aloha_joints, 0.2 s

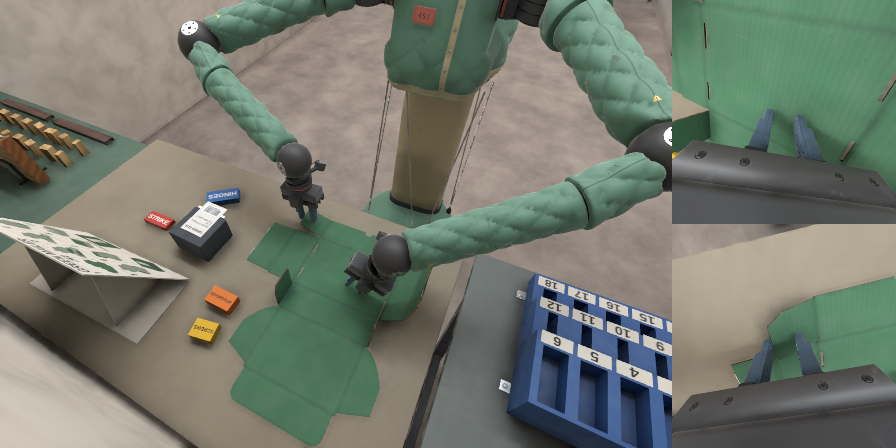R joints 74 50 -99 114 -107 72 -113, 659 -187 44, 0 7 -100, 1 100 7, 31. L joints 80 32 -106 90 96 -49 53, 803 30 21, 0 -40 -92, 0 92 -40, 29. Torso joints 748. Base. Camera 1186 187 781, -56 -30 -77, -43 90 -3
[1.400, 0.561, -1.857, 1.571, 1.674, -0.851, 0.918, 0.27, 1.299, 0.865, -1.720, 1.987, -1.862, 1.259, -1.967, 0.28, 0.748, 0.000, 0.000, 0.000]

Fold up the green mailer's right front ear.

[1.387, 0.558, -1.856, 1.564, 1.676, -0.838, 0.908, 0.27, 1.290, 0.868, -1.716, 1.983, -1.863, 1.242, -1.976, 0.28, 0.747, 0.000, 0.000, 0.000]
